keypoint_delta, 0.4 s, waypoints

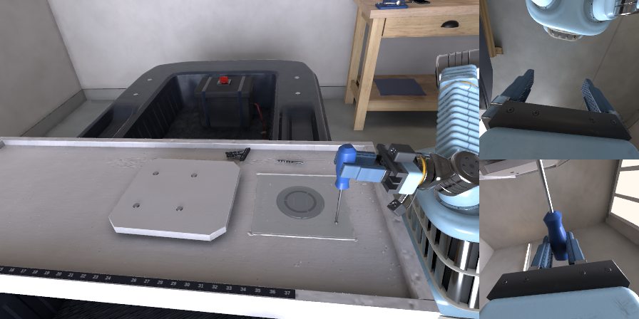R 174 358 460, -98 -18 0, 1 -1 -100, 29. L 798 337 517, 0 100 0, 99 0 -13, 94. Camera 1298, -4 59 81, 100 7 0

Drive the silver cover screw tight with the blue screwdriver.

R493502539507501391520503450 L500500500500500499500500499
